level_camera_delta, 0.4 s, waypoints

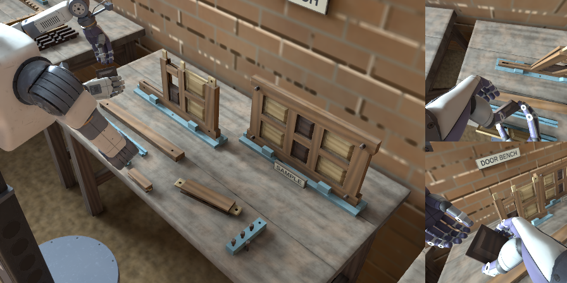R -394 919 1387, 9 46 88, 98 -21 1, 77, tips 15 -2 124, 21 89 125, 4 90 125, -13 96 122, -27 90 109. L -402 856 1443, 22 78 -58, -14 -57 -81, 36, tips 15 -21 124, 21 -72 125, 4 -72 126, -13 -73 122, -27 -75 109. Base. Camera 1098, 0 66 75, 100 -1 0

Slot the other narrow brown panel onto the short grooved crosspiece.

R500500500500500500485t500513501i500492500m500494500r500500500l500500500 L509543467501500499501t500499500i500500500m500500500r500500500l500500500 B500500500
